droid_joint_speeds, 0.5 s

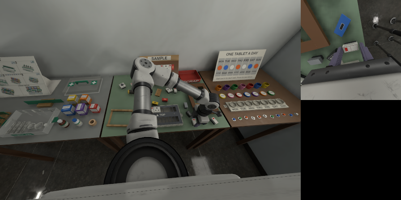R joints -5 98 110 117 91 69 -16, 515 -323 33, 0 1 -100, -100 7 0, 52. Torso joints 666. Base. Head -4 53. Camera 244 -6 650, 61 -5 -79, -8 -100 0

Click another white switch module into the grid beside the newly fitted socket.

[0.00, -0.01, 0.01, 0.00, 0.01, -0.01, 0.00, 0.89, 0.000, 0.000, 0.000, 0.000, 0.00, 0.00]
